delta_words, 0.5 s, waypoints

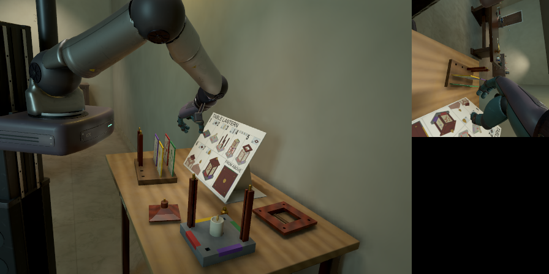R -30 236 989, 23 79 56, -93 0 37, 41, tips 15 19 125, 23 75 126, 6 75 125, -10 40 66, -21 39 59. Base. Camera 1294, 2 26 97, 100 -7 0

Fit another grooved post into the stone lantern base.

R left 150 up 2 away 162 tipaway 1 ccw 25 open 1t500500500i500500500m500500500r500500500l500500499 B500500500
